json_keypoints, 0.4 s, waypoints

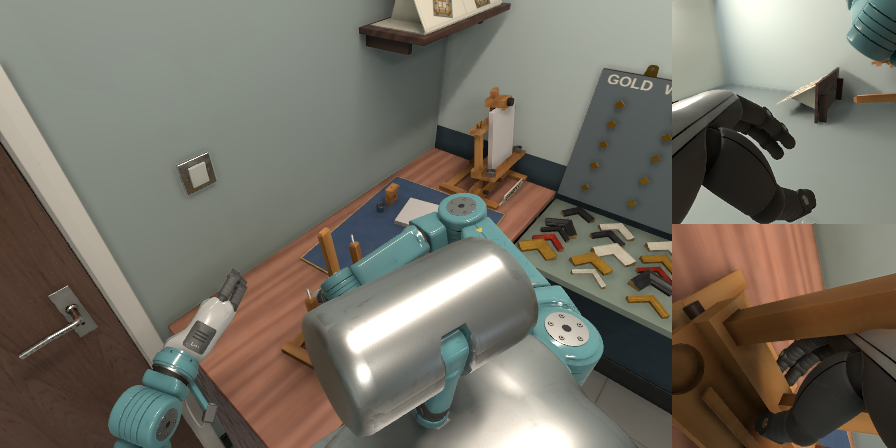R 474 -108 920, 4 -48 -88, 87 44 -20, 39, tips 14 20 124, 24 73 125, 6 73 126. L 453 124 1171, 84 -42 -34, 6 70 -71, 44, tips 15 -18 124, 24 -77 125, 6 -77 125. Base. Camera -52 170 1696, 68 -37 -64, -52 -85 -6
{"right": {"points": [469.7, -50.6, 1025.1, 448.7, -120.8, 925.6, 499.9, -94.8, 913.8], "thumb": [13.5, 19.8, 124.2], "index": [23.8, 73.5, 125.4], "middle": [6.0, 73.4, 125.9]}, "left": {"points": [352.4, 174.1, 1211.5, 455.4, 146.3, 1148.0, 451.5, 101.5, 1193.3], "thumb": [15.4, -18.0, 124.0], "index": [23.9, -77.1, 125.4], "middle": [6.2, -76.7, 125.0]}, "base": [0.0, 0.0, 0.000]}

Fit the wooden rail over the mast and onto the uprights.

{"right": {"points": [469.0, -58.7, 1059.4, 428.9, -94.4, 947.4, 485.1, -64.4, 936.3], "thumb": [14.6, 16.5, 124.2], "index": [23.8, 76.2, 125.4], "middle": [6.6, 76.0, 125.1]}, "left": {"points": [352.3, 174.1, 1211.5, 455.4, 147.2, 1147.2, 451.4, 100.8, 1194.1], "thumb": [15.6, -16.4, 124.0], "index": [23.9, -77.6, 125.4], "middle": [6.2, -77.3, 125.0]}, "base": [0.0, 0.2, 0.000]}
